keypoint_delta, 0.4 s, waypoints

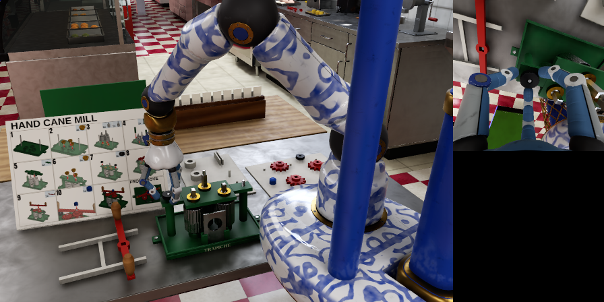R -153 551 874, 1 100 3, 100 -1 9, 37, tips 0 -26 146, 23 13 146, -23 13 147. Base. Camera 689, -1 44 90, 100 1 0

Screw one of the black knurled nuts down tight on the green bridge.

R504494500520501451469501547t500500500i499500500m500500500 B500500500
